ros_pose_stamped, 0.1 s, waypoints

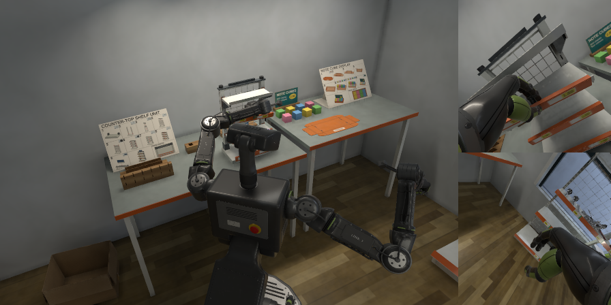R 290 -581 937, 7 -5 -100, 86 -50 8, 42, tips 15 18 124, 24 75 125, 6 75 125, -10 40 66, -21 39 59. L 678 193 1028, 35 28 -89, -64 -62 -45, 6, tips 15 -36 124, 24 -57 125, 7 -57 126, -10 -43 57, -22 -42 51. Base. Camera -837 -321 1798, 77 35 -53, 37 -93 -7
right_pose: {position: {x: 0.2900, y: -0.5813, z: 0.9369}, orientation: {x: 0.866, y: 0.498, z: 0.018, w: 0.037}}
right_gripper: {position: 0.0420}
right_thumb: {thumb_x: 0.0146, thumb_y: 0.0182, thumb_z: 0.1242}
right_index: {index_x: 0.0238, index_y: 0.0751, index_z: 0.1253}
right_middle: {middle_x: 0.0059, middle_y: 0.0752, middle_z: 0.1251}
right_ring: {ring_x: -0.0098, ring_y: 0.0401, ring_z: 0.0657}
right_little: {little_x: -0.0211, little_y: 0.0395, little_z: 0.0591}
left_pose: {position: {x: 0.6782, y: 0.1929, z: 1.0277}, orientation: {x: -0.893, y: 0.385, z: -0.108, w: 0.204}}
left_gripper: {position: 0.0061}
left_thumb: {thumb_x: 0.0152, thumb_y: -0.0357, thumb_z: 0.1244}
left_index: {index_x: 0.0240, index_y: -0.0569, index_z: 0.1253}
left_middle: {middle_x: 0.0066, middle_y: -0.0567, middle_z: 0.1255}
left_ring: {ring_x: -0.0100, ring_y: -0.0426, ring_z: 0.0570}
left_little: {little_x: -0.0221, little_y: -0.0418, little_z: 0.0514}
base: {forward: 0.0000, left: 0.0000, turn_left: 0.000}

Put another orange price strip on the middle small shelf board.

right_pose: {position: {x: 0.2905, y: -0.5817, z: 0.9366}, orientation: {x: 0.866, y: 0.498, z: 0.017, w: 0.037}}
right_thumb: {thumb_x: 0.0147, thumb_y: 0.0176, thumb_z: 0.1242}
right_middle: {middle_x: 0.0056, middle_y: 0.0760, middle_z: 0.1251}
right_ring: {ring_x: -0.0098, ring_y: 0.0399, ring_z: 0.0649}
right_little: {little_x: -0.0209, little_y: 0.0395, little_z: 0.0592}
left_pose: {position: {x: 0.6833, y: 0.1948, z: 1.0285}, orientation: {x: -0.890, y: 0.385, z: -0.126, w: 0.211}}
left_gripper: {position: 0.0000}
left_thumb: {thumb_x: 0.0160, thumb_y: -0.0427, thumb_z: 0.1220}
left_index: {index_x: 0.0228, index_y: -0.0520, index_z: 0.1240}
left_middle: {middle_x: 0.0064, middle_y: -0.0535, middle_z: 0.1242}
left_ring: {ring_x: -0.0101, ring_y: -0.0427, ring_z: 0.0571}
left_little: {little_x: -0.0209, little_y: -0.0409, little_z: 0.0511}
base: {forward: 0.0001, left: -0.0001, turn_left: 0.000}
